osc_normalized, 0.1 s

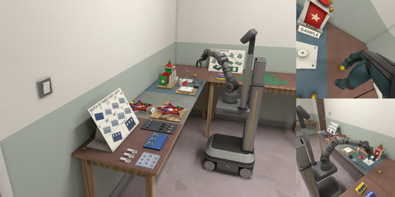R 445 -389 931, 0 0 -100, 76 -65 0, 36, tips 12 15 104, 20 64 105, 5 64 105. Base. Camera 10 2400 1640, 33 -87 -37, -94 -35 -1

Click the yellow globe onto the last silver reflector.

[0.000, 0.000, 0.000, 0.000, 0.000, 0.000, 0.10, 0.000, 0.000, 0.000, 0.000, 0.000, 0.000, 0.000, 0.000, 0.000, 0.036, -0.128, 0.001]
